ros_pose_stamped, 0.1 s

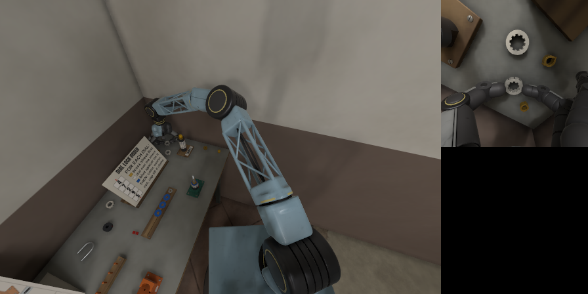R 749 520 12, -1 3 -100, -23 97 3, 28, tips 0 -28 158, 30 118 163, 0 23 160, -30 117 164. Base. Camera 18 200 819, 64 -3 -76, -4 -100 0
pose: {position: {x: 0.7489, y: 0.5205, z: 0.0120}, orientation: {x: 0.116, y: -0.993, z: -0.015, w: 0.001}}
gripper: {position: 0.0276}
thumb: {thumb_x: 0.0000, thumb_y: -0.0279, thumb_z: 0.1580}
index: {index_x: 0.0303, index_y: 0.1175, index_z: 0.1625}
middle: {middle_x: 0.0000, middle_y: 0.0230, middle_z: 0.1596}
ring: {ring_x: -0.0303, ring_y: 0.1170, ring_z: 0.1637}
base: {forward: 0.0000, left: 0.0000, turn_left: 0.000}

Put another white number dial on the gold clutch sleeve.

pose: {position: {x: 0.7490, y: 0.5208, z: 0.0476}, orientation: {x: 0.116, y: -0.993, z: -0.015, w: 0.001}}
gripper: {position: 0.0127}
thumb: {thumb_x: 0.0000, thumb_y: -0.0224, thumb_z: 0.1559}
index: {index_x: 0.0303, index_y: 0.1096, index_z: 0.1679}
middle: {middle_x: 0.0000, middle_y: 0.0151, middle_z: 0.1567}
ring: {ring_x: -0.0303, ring_y: 0.1093, ring_z: 0.1693}
